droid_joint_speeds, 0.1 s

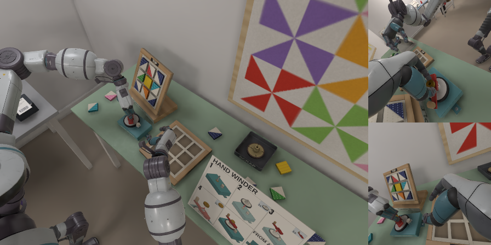R joints 87 41 -41 122 59 -61 82, 712 18 181, -3 82 -57, 100 3 0, 28, tips 21 24 153, 22 91 155, 9 54 92. L joints -26 121 58 100 138 -65 -73, 686 259 105, 2 -1 -100, 15 99 0, 11, tips 22 -36 153, 23 -80 155, 9 -56 78. Torso joints 292. Base. Camera 474 -546 1099, 33 47 -81, 80 -60 -2

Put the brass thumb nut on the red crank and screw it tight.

[0.00, 0.00, 0.00, 0.01, 0.00, 0.00, 0.00, 0.77, 0.000, 0.000, 0.000, 0.000, 0.000, 0.000, 0.000, 0.000, 0.000, -0.24, 0.48, 0.20, -0.46, 0.05, -1.20, -1.61, 1.00, 0.000, 0.000, 0.000, 0.000, 0.000, 0.000, 0.000, 0.000, 0.000, 0.000, 0.000, 0.000, 0.00]
